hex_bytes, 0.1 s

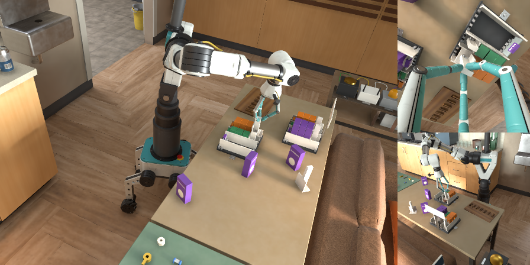R 340 839 1164, -5 99 14, -92 -10 39, 7, tips 0 -7 197, 9 6 198, -9 6 198. Base. Camera 1781, 5 63 78, 100 -8 0

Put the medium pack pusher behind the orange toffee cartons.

7D77FD84F800847809E9C800800800800800800800800800800800800
